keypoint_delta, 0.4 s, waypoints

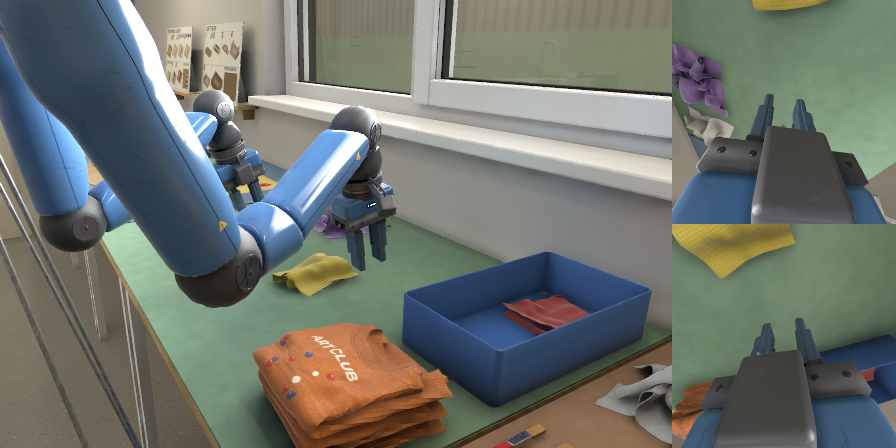R 56 341 844, 12 98 15, 83 -18 52, 32. L -171 327 1058, 26 95 17, -80 31 -51, 30. Base. Camera 1209, 0 32 95, 100 0 0

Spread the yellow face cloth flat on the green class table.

R487535558461494503462507504 L500500500 B500500500
